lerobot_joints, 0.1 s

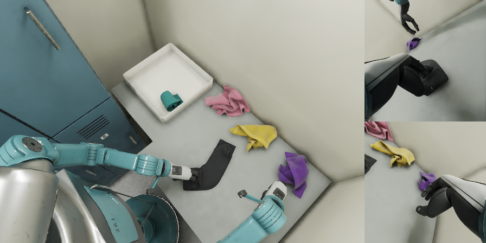R joints 34 10 1 92 10 -84 0, 582 -285 908, 0 0 -100, 100 -1 0, 29, tips 15 25 124, 21 69 125, 4 69 125. L joints 20 13 -51 114 8 -69 17, 390 -30 846, 10 -8 -99, -76 64 -13, 32, tips 15 -23 124, 21 -70 125, 4 -70 125. Torso joints 334. Base. Camera 323 -181 1744, 23 37 -90, 76 -64 -7
{"right_j1.pos": 34.3, "right_j2.pos": 9.9, "right_j3.pos": 0.9, "right_j4.pos": 92.3, "right_j5.pos": 9.9, "right_j6.pos": -83.6, "right_j7.pos": -0.2, "right_grip.pos": 30, "right_thumb_x.pos": 15.0, "right_thumb_y.pos": 24.9, "right_thumb_z.pos": 124.1, "right_index_x.pos": 20.8, "right_index_y.pos": 68.7, "right_index_z.pos": 125.2, "right_middle_x.pos": 4.0, "right_middle_y.pos": 68.6, "right_middle_z.pos": 125.0, "left_j1.pos": 20.3, "left_j2.pos": 12.8, "left_j3.pos": -51.0, "left_j4.pos": 113.9, "left_j5.pos": 7.9, "left_j6.pos": -69.4, "left_j7.pos": 16.9, "left_grip.pos": 34, "left_thumb_x.pos": 15.3, "left_thumb_y.pos": -23.2, "left_thumb_z.pos": 124.2, "left_index_x.pos": 21.1, "left_index_y.pos": -70.5, "left_index_z.pos": 125.1, "left_middle_x.pos": 4.3, "left_middle_y.pos": -70.4, "left_middle_z.pos": 125.4, "t1.pos": 333.9, "forward.pos": 0.0, "left.pos": 0.0, "turn_left.pos": 0.0}

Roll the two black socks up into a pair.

{"right_j1.pos": 34.2, "right_j2.pos": 9.9, "right_j3.pos": 0.9, "right_j4.pos": 92.4, "right_j5.pos": 9.9, "right_j6.pos": -83.6, "right_j7.pos": -0.1, "right_grip.pos": 30, "right_thumb_x.pos": 15.2, "right_thumb_y.pos": 25.1, "right_thumb_z.pos": 124.3, "right_index_x.pos": 20.7, "right_index_y.pos": 68.8, "right_index_z.pos": 125.2, "right_middle_x.pos": 4.4, "right_middle_y.pos": 69.1, "right_middle_z.pos": 124.9, "left_j1.pos": 18.9, "left_j2.pos": 13.4, "left_j3.pos": -51.2, "left_j4.pos": 111.7, "left_j5.pos": 7.2, "left_j6.pos": -65.2, "left_j7.pos": 16.8, "left_grip.pos": 34, "left_thumb_x.pos": 15.3, "left_thumb_y.pos": -23.6, "left_thumb_z.pos": 124.1, "left_index_x.pos": 21.1, "left_index_y.pos": -70.0, "left_index_z.pos": 125.0, "left_middle_x.pos": 4.4, "left_middle_y.pos": -70.5, "left_middle_z.pos": 125.3, "t1.pos": 333.9, "forward.pos": 0.0, "left.pos": 0.1, "turn_left.pos": 0.0}
